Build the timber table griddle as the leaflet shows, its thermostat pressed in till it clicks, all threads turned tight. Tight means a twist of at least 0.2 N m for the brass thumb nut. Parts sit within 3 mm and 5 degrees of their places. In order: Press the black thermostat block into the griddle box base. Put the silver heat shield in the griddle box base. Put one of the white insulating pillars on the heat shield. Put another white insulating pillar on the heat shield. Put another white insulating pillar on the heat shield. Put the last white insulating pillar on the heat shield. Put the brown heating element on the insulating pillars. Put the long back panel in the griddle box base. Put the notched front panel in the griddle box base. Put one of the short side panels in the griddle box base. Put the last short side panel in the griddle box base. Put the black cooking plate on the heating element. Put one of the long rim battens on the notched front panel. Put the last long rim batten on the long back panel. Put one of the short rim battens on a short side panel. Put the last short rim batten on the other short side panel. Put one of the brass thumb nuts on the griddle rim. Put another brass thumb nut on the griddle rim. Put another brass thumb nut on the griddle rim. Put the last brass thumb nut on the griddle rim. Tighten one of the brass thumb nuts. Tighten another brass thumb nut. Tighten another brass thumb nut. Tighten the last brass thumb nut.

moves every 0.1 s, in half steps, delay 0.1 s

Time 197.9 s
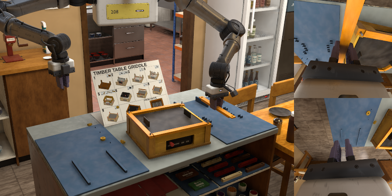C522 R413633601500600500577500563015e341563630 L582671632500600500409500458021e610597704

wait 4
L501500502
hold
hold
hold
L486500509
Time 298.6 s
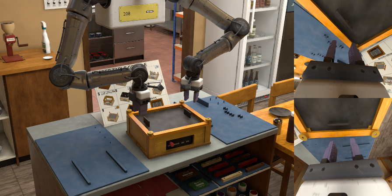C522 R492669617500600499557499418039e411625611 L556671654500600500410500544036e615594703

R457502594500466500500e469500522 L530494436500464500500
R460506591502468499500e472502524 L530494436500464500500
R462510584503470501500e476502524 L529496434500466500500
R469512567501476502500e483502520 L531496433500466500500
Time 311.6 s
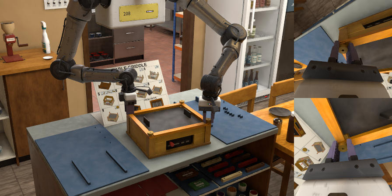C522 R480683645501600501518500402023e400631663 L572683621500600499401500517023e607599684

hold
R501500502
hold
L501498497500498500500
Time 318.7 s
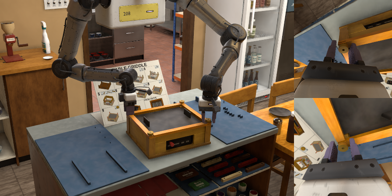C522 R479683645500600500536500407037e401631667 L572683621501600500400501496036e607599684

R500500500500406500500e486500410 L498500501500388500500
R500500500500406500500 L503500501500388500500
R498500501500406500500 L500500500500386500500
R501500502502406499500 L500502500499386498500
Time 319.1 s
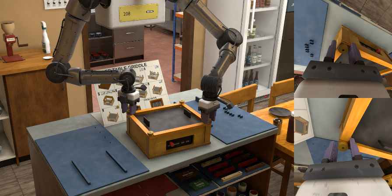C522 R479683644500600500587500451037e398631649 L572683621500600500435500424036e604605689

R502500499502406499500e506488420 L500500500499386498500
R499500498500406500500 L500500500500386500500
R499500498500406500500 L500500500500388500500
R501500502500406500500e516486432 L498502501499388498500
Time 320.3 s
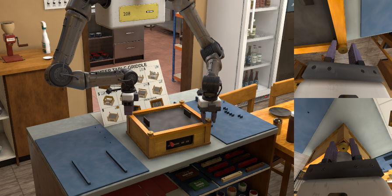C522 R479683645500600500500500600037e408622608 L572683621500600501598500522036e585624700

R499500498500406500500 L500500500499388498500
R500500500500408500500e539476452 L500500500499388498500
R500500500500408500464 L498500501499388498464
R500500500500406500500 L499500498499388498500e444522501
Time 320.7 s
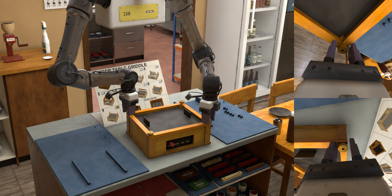C522 R479683644501600500437501577037e415618598 L572683621500600500550500587036e574630702

R501500502500412500500 L500500500500394500500
R502500499500444500500 L500500500500432500500
R500498500500488500500 L500500500500482500500
R500500500500540500500 L500500500499544498500
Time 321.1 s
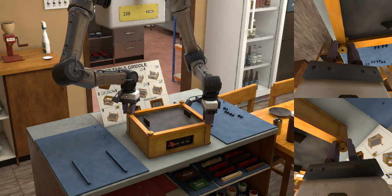C522 R479683644501600500407500537025e422613590 L572683621500600500491500600026e563634702

R500500500500580500500 L501500502500590500500
R501500502501600502500e457524543 L501500502500610500500
R501500502502606499500 L501500502500614500500
R500500500502606499500 L501500502500616500500
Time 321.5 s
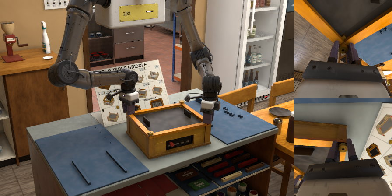C522 R479683645500600500451500587024e414618599 L572683621500600500560500580025e575629702

R502500499500604500500 L501502502502616499500
R502500499500602500500e468522550 L501502502502614499500
R502500499500604500500 L501502502502614499500
R501500497500604500500 L501502502502614499500
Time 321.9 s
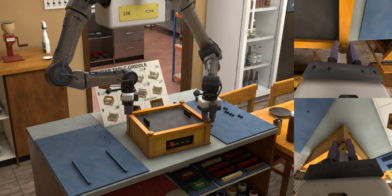C522 R479683645500600500515500599024e408622608 L572683621500600500598500519025e583625701

R501500497502604499500 L501502502502614499500
R501500496502604499500e476518556 L499502503502614499500
R501500496500604500500 L499502503502612499500
R501500496500604500500 L499502503502614499500
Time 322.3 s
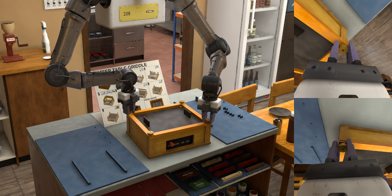C522 R479683645500600501579500561024e402626620 L572683621500600500581500441025e592619698

R500500494500604500500e484512568 L499502503502614499500
R498500494500604500500 L499502503502614499500
R498500494500604500500 L499502503502614499500
R498500494498604501500e494510580 L499502503502614499500
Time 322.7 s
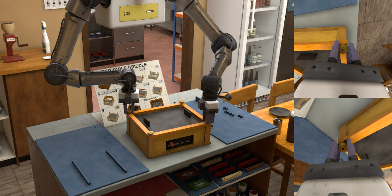C522 R480683645500600501599500490023e398629635 L572683621500600500511500401025e598612694

R496500495498604501500 L499502503502614499500
R496500495499604503500 L499502503502614499500
R494500496501604502500e510504589 L499502503502614499500
R494500496501604502500 L499502503502614499500
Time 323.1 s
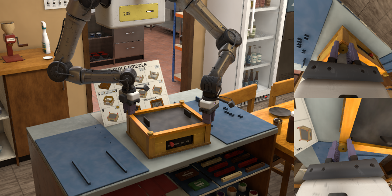C522 R480683645501600501565500424023e398631654 L572683621500600499434500425025e603606690

R494500496501604502500e530498614 L499502503502614499500
R494500496501604502500e560488655 L499502503502614499500
R492502496499596503513 L499502503502606499511
R493502498499560503500e552484588 L501502502502566499500
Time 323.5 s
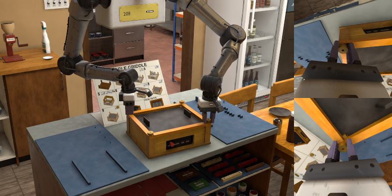C522 R480683645501600500495501400023e405630679 L572683621500600499400500498025e606600685

R491502499501520502500e526492540
Re511496513
hold
L497500499500498500500
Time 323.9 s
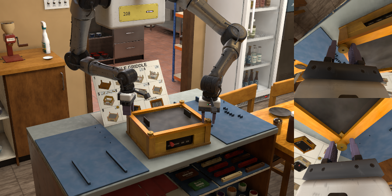C522 R479683645501600500478501403036e412628691 L572683621500600500402500517036e607598684

hold
hold
hold
R504500499500456500500e496504489 L502500499500454500500
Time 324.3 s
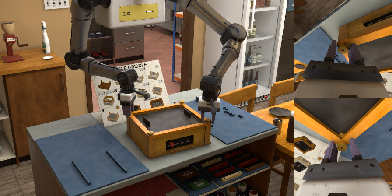C522 R479683645500600500478500403036e412628691 L571683621500600500401500517036e607598683

R504500499500414500500 L502500499500408500500
R503500501500396500500 L500500500499388498500
R500502500500396500500e450516403 L500500500499386498500
R502500499500396500500 L500500500500386500500
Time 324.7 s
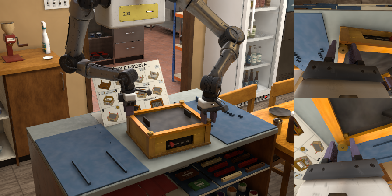C522 R479683645500600500535500406036e407630683 L571683621501600500411501455036e605602686

R502500499502396499500 L501500502500386500500
R503500501502396499500e472502400 L500500500499388498500
R500500500502396499500 L498500501499388498500
R499500498500396500500 L500500500500386500500
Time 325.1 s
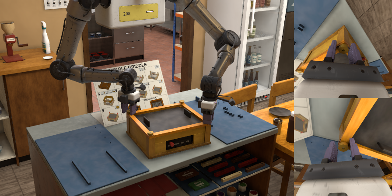C522 R479683645500600500590500457036e399631662 L572683621501600500473501404036e602608691

R502500499500396500500e493494406 L500500500498386501500
R503500501502398499500 L500502500500386500500
R499500498502398499500 L499500498500388500500e475526514
R500500500500398500500 L500500500499388498500
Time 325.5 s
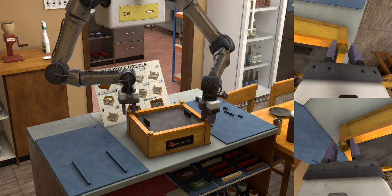C522 R479683645500600500592500540036e398630638 L572683621500600501562500421036e595616696

R502500499500398500500 L500500500499388498500
R503500501502396499500 L500500500500386500500
R500500500502396499500e520482424 L500500500500386500500
R503498503501396497500 L500500500499388498500
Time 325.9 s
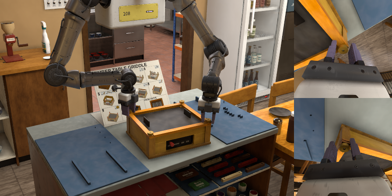C522 R478684644499600500539500592040e401626622 L571683621500600501600500493036e588622699

R513498500501396496500 L505500503499388498500
R519500500499396498500 L509498501499388498500
R502502499498396501500 L500500500500386500500
R496500499500396500500 L493502498500388500500
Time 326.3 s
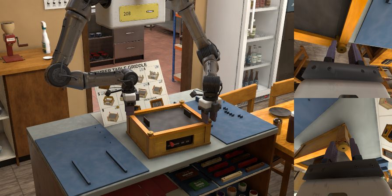C522 R479683645500600500473500596036e405624612 L572683621500600501579499561036e580627702

R501500502500396500464e537476440 L500502500499388498464e447524505
R503500501500396500500 L503500501499388498500
R502500499500404500500 L500500500500396500500
R500500500501440502500 L498500501500434500500
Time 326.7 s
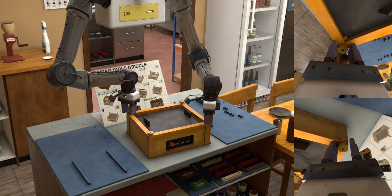C522 R479684644500600500410501544036e414618598 L572683621500600501501499600032e565633702

R501500502500484500500 L500500500499482498500
R503500503502540499500 L503500501499542498500
R501500504502582499500 L501500502500588500500
R501500504502602499500 L503500501500612500500
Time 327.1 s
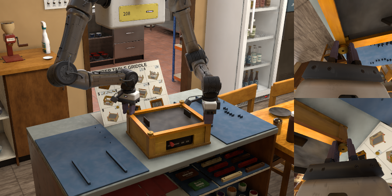C522 R479683644500600500415500553024e414618598 L571683621500600500511500599025e565633702

R501500502500606500500 L501500502500616500500e568470497
R503500501500606500500 L501500502500614500500
R503500501500606500500 L500500500500614500500
R504500499500606500500e474520557 L500500500502616499500
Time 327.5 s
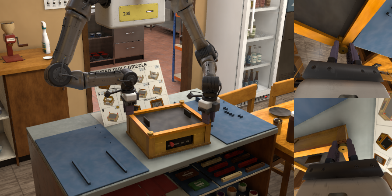C522 R479683645500600500474500597024e406623610 L571683621501600500580500559025e578628702

R504500499500606500500 L500500500502614499500
R503500497499606498500 L500500500502612499500
R503500497499608498500 L500500500500614500500
R501500496500608500500e483516571 L500500500502614499500
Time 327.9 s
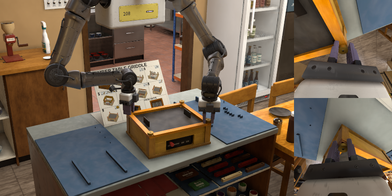C522 R479683645500600500548500588024e401627623 L572683621501600500598499480025e588621699

R501500496500606500500 L500500500502612499500
R501502496500606500500 L498500501503614501500
R500502494498606501500e494510580 L498500501503614501500
R498502494498606501500 L498500501503614501500
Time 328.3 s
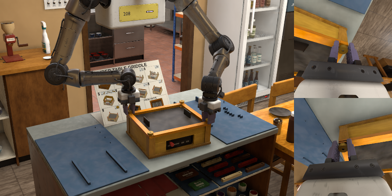C522 R479683645500600501595499530024e398630639 L572683621501600500551500414025e596615696

R498502494498606501500 L498500501500612500500
R498502492498606501500e509506592 L498500501500614500500
R496502493501606502500e514502590 L498500501502614499500
R496502493501606502500e522498594 L499500503502614499500
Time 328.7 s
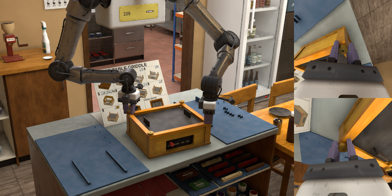C522 R480683645501600501590500456024e399631657 L572683621501600500471500404025e601609691

R494502494499606503500e529494598 L499500503502614499500
R494502494499606503500e536492600 L499500503502612499500
R492502496499606503500e545488599 L499500503502614499500
R492502496501606502500 L499500503502614499500
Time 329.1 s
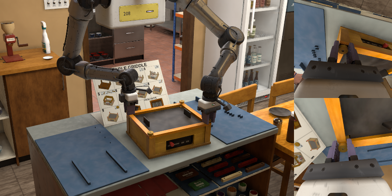C522 R480683645501600501535500406024e405630677 L572684621500600499410500457025e605603687

R491502497501600502513e557480587 L499500503502606499511
R491502499501562502500e542486558 L499500504502566499500
R491502499e522492529
hold
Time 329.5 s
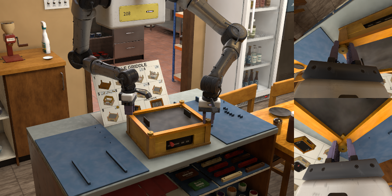C522 R480683645501600500480500402026e415627694 L572684621500600500401500516025e607598683

hold
hold
L499500498500498500500
hold
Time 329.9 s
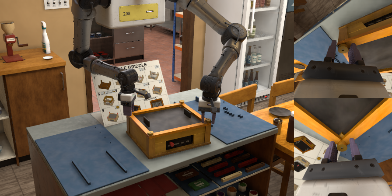C522 R479684644501600500480500402037e416627696 L572684621500600500401500515036e607598683

hold
R500502500500458500500 L500500500500454500500
R500502500500416500500e448518429 L500500500500408500500
R499502498500398500500 L499500498500388500500
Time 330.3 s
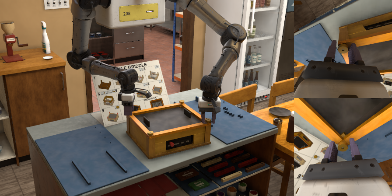C522 R479684645500600500500500400036e414627694 L571684621500600500400500493036e607599684

R502502499500396500500e447516401 L501500497499386498500
R502502499500396500500 L503502501499386498500
R499502498502398499500e463508398 L498502501499388498500
R503502501502398499500 L500500500500388500500
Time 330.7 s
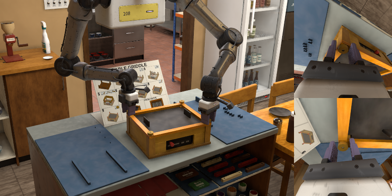C522 R479684644500600499569499427037e403631674 L571684621500600500438500422036e604605688

R501502502502398499500 L502500499500386500500
R501502502502398499500e485498402 L501500502499386498500
R501502502500396500500 L498500501499386498500
R500500500500396500500 L499500498500388500500
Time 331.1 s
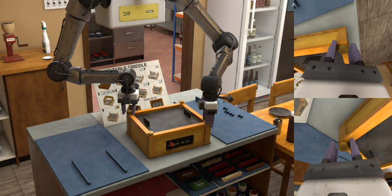C522 R479684644501600500600499494036e398631653 L572684621501600500516500401036e600611693

R501500502500398500500 L503500501500388500500
R501502502500398500500 L499502503500388500500
R500500500500398500500e513488418 L498500501499386498500
R500500500501398502500 L500500500499386498500
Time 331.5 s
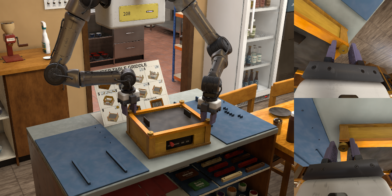C522 R479684645501600500577500564037e398629636 L571684621500600501584500445036e594617697

R500500500500398500500 L500500500497386499500
R500502500500398500500 L500502500498388501500
R502502499500398500500 L500502500500388500500e459526511
R504500499500396500500 L500500500500386500500
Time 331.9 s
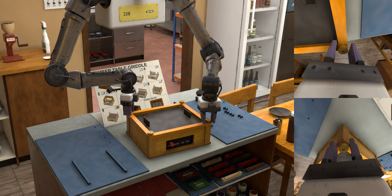C522 R479684645500600500512500599037e401626620 L571684621500600500597500525036e585624700

R500500500500396500464 L499500498499386498464
R498500501500398500500e533478439 L498502501500388500500
R502500499500406500500 L500500500500396500500
R504502499500440500500 L503500501500434500500
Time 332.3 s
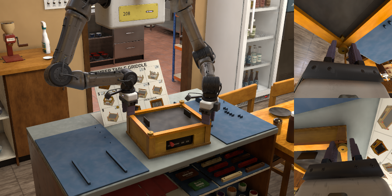C522 R479684644500600500441501581037e408622608 L572684621500600500547500588036e575630702

R501500502502484499500 L498500501499482498500
R501502504502542499500 L501500502499542498500
R503502501502588499500 L501500502500590500500
R502500499500610500500 L501500502502612499500
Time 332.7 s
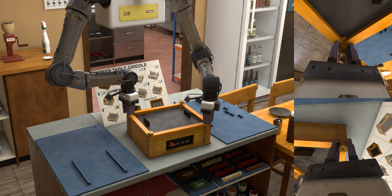C522 R479684645501600500444500583024e409621605 L572684621500600500549500587025e572631702

R500502500500616500500 L501500502502614499500
R499502498500616500500e473520566 L501500502502614499500
R499502498500616500500 L501500502502614499500
R501502497502616499500 L501500502502614499500
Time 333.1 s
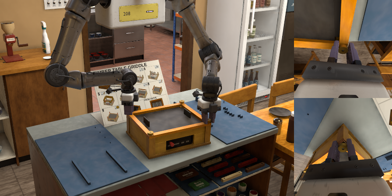C522 R479684645500600500532500595024e401627622 L572684621500600500599500513025e586623700

R501502497500616500500 L501500502502614499500
R499502496501618502500e486514580 L500500500502616499500
R497500499501618502500 L500500500500614500500
R497500497500616500500 L498500501500614500500
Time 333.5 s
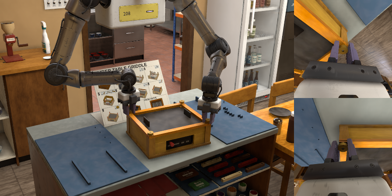C522 R480684645500600500587500549026e398629635 L572684621500600500583500444024e592618698

R496502499500614500500 L498500501500614500500
R496502499500614500500e506508597 L497500499502616499500
R496502501500616500500 L498500501502616499500
R498502501501616502500e523500604 L498500501500616500500
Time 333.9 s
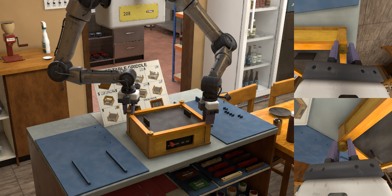C522 R479684645501600500591499459025e399632660 L572684621501600500504500400024e600611693

R498502501501616502500 L496500501501614502500
R498502501500614500500 L498500501501616502500
R501502502500614500500e549488606 L501500502500616500500
R500502500501614502500 L502500499500616500500
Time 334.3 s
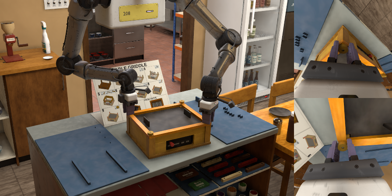C522 R479684645501600500541500409025e404630678 L571684621500600500436500423025e603606689

R500502500501616502500e570480599 L502500499502614499500
R502502499500616500500 L500500500502614499500
R499502498500606500500e569476572 L500500500500606500500
R497502497501568502500 L500500500500568500500
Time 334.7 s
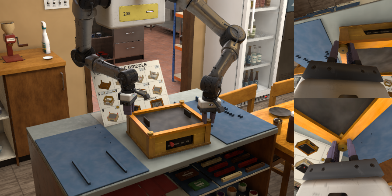C522 R479684645501600500460501408025e418626698 L572684621500600500400500494025e606600685

R495502497501528502500e511496509 L500500500500526500500
R497502497 L500500500500506500500
hold
R498500501
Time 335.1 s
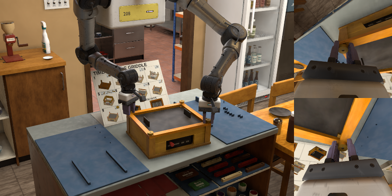C522 R479683645501600501442501419025e423624703 L572684621500600500401500514024e607598683

hold
hold
hold
R498500501500500500500
hold
hold
hold
R498500501500500500511 L500500500500502500512
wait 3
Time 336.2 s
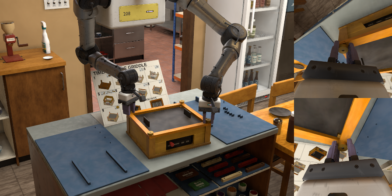C522 R479683645501600500441501419025e423624703 L572684621500600500401500514027e607598683

hold
R502500499500498500500
hold
R501494497 L500494500
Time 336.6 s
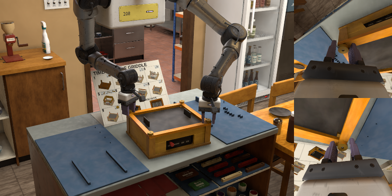C522 R479684645500600500442501419036e423624704 L572684621500600500401500515036e607598683

R499484496 L498482501
R499476498500498500500 L500474500
R502474499 L500474500
R502462499e498500501 L500464500
